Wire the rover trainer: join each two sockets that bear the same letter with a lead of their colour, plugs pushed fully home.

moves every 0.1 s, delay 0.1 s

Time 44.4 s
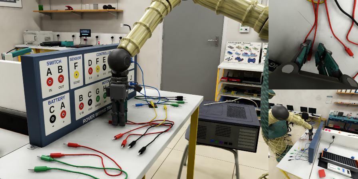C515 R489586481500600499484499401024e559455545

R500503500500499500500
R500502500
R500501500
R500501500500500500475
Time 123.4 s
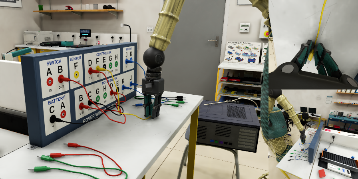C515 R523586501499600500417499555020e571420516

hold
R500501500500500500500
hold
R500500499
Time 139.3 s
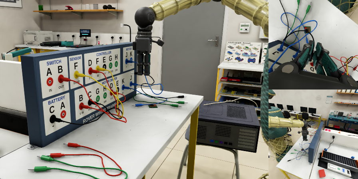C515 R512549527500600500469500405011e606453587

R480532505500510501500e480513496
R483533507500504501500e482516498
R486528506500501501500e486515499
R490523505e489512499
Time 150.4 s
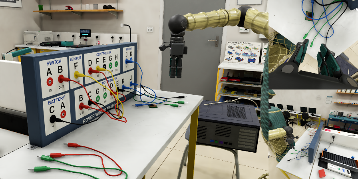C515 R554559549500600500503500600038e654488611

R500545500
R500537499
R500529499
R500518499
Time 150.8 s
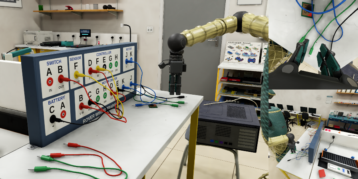C515 R554577549500600500503500600038e651492611

R500509499e500507501
R500503499
hold
hold
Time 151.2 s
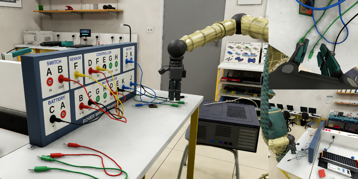C515 R554581549500600500503500600038e651494612

R501501500500501500487
R503504501500502500500
R504508501500503500500
R504511501500503500500
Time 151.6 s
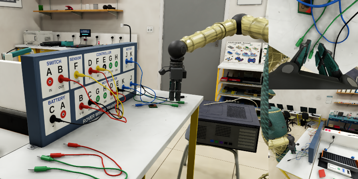C515 R555583549500600500506500600025e652495612

R503511500500503500500
R502509500
R501506500
R500503500500500500475
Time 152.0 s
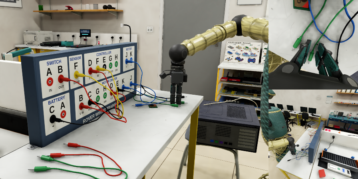C515 R556587549500600500508500600025e652496612

hold
hold
hold
hold
R500495499
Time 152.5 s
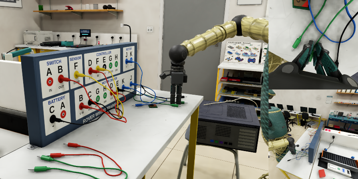C515 R556587549500600500508500600011e652496612

R500487499
R500472500
R500457500e509488499
R499448499500502500500e508485498
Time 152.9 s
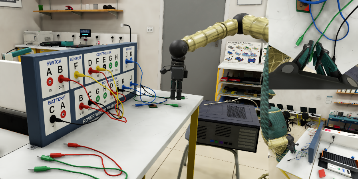C515 R556576549499600500508500600011e655492612

R498447499500504499500e505483498
R494450498500511499500e499481497
R490456497500519499500e494480497
R487464495501528500500e487483496
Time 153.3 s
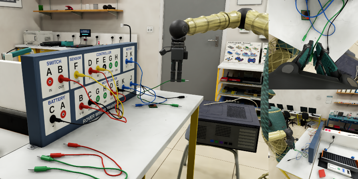C515 R554554549500600500525500597011e655485610

R485470494501534500500e485484496
R484475493500537500500e484485496
R484477492500538500500
R485482491500539500500
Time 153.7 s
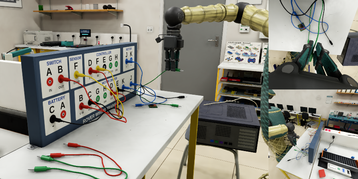C515 R547542546500600500572500570011e648477608

R485486490500539500500
R484491488499538501500e482488494
R482497487499538501500e480492495
R481503486499538500500e477492494
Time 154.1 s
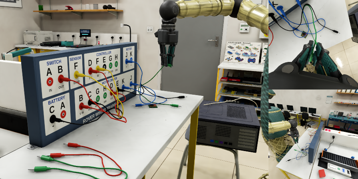C515 R540538541499600500598501519011e640471606

R480506483499538500500e475489492
R480507481499538501500e475492492
R479507480499539501500e474491491
R479508479498538500500e472490489
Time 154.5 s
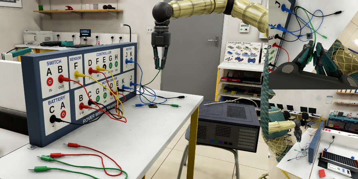C515 R531541533498600499592501462011e629467602

R478508478498538500500e471490488
R477507477499538500500e470491487
R476507475499538500500e468490485
R475507474498538500500e467490483
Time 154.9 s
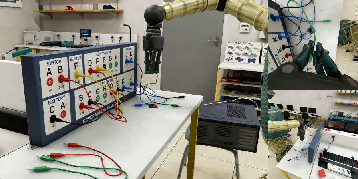C515 R521545524498600497557499418011e615463596

R473507473498538499500e466490481
R472508473498538499500e466490479
R471507473498538499500e466491478
R470506474498537500500e467492477
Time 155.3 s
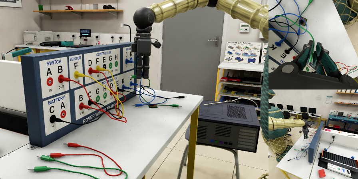C515 R509548512498600496503496400011e600458586

R470508476498534500500e469493477
R473512482498528499500e472498480
R476517488498521499500e476504485
R479524496499512500500e480511491
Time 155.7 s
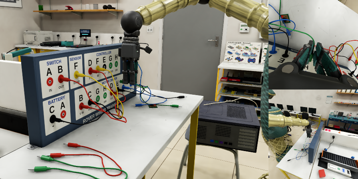C515 R497553504497600494461493408011e587457577

R481530503500506501500e483516495
R484530506e487517498
R488524506e490515499
R493516504
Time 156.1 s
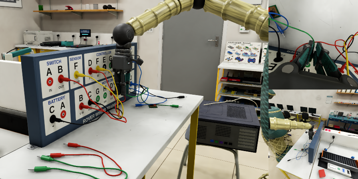C515 R489565506497600494456493410011e581464576

R497510501
R498504500
R499501500
hold
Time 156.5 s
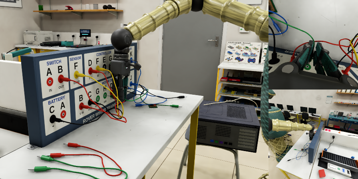C515 R488568506496600494457493410011e579466575

hold
R498499501500501500500
R496500502
R493500503500501500500
R492500503
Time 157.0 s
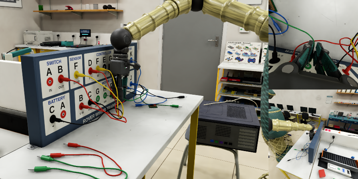C515 R487568507496600494456493411011e579466575

R492500503500501500500
R494500502
hold
hold
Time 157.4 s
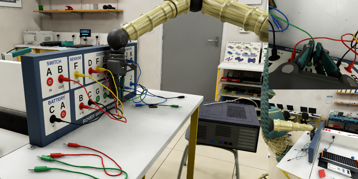C515 R485568508497600494455493411011e578466574

R497499501
R496499502500500500510
R497500502500500500505
R498500501
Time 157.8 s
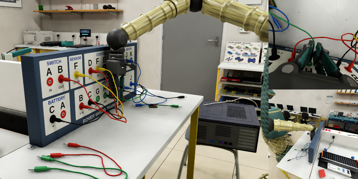C515 R484568509497600494455493411020e577466574

hold
R501499499
R504500498501499502500e504499503
R508501496502499504500e506497504
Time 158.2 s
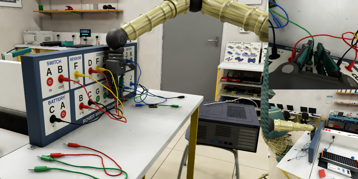C515 R484568509496600494455493411016e578466574

R510501495502500504500
R509500496501500503500
R505500497
hold
